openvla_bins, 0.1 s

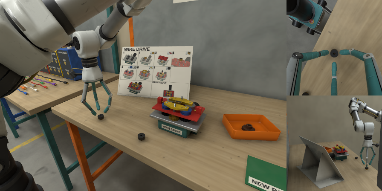R -197 67 677, 5 90 42, 58 -37 73, 37, tips 0 -25 199, 21 12 200, -21 12 199. Base. Camera 1205, -5 -90 -42

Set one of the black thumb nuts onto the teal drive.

128 132 130 128 128 128 53 128 128 128 128 128 128 128 128 128 128 128 128
